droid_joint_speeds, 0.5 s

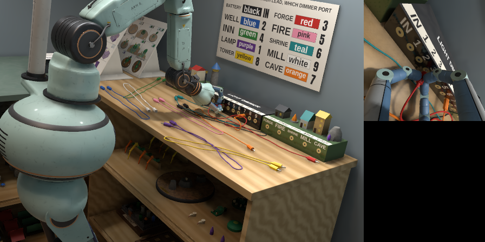R joints -11 50 118 11 -53 57, 610 88 34, 87 2 -50, 28 -85 44, 8, tips 0 -15 132, 6 3 129, -12 7 132. Torso joints 311. Base. Camera -437 -1158 539, 54 77 -34, 84 -54 11

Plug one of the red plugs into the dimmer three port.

[0.00, 0.01, -0.02, 0.00, 0.01, 0.00, 1.00, 0.000, 0.002, -0.002, -0.003, -0.002, -0.002, 0.002, -0.001, 0.000, 0.000, 0.000, 0.000, 0.000]
